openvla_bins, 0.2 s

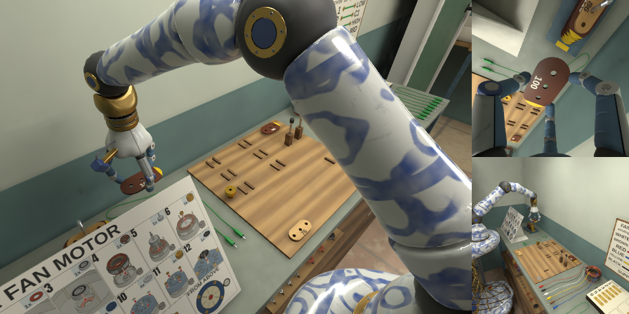R -225 44 622, -3 74 67, -69 -50 52, 67, tips 0 -43 147, 36 20 146, -36 20 146. Base. Camera 632, 0 -76 -65

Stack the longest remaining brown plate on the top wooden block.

94 143 112 128 128 128 94 128 128 128 128 128 128 128 128 128 128 128 128
